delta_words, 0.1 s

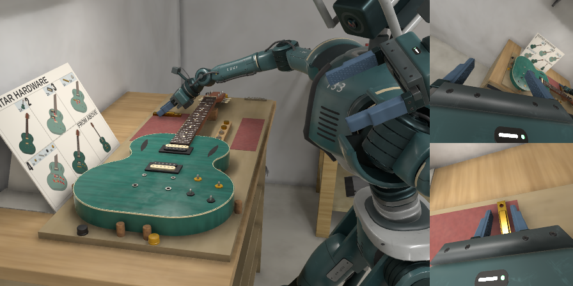R -187 578 1649, -76 64 12, 16 0 99, 39. L 183 205 644, -88 46 8, -4 -24 97, 110. Base. Camera 616, 0 39 92, 100 -1 0

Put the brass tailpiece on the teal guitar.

R right 0 close 39 L right 0 B500500500
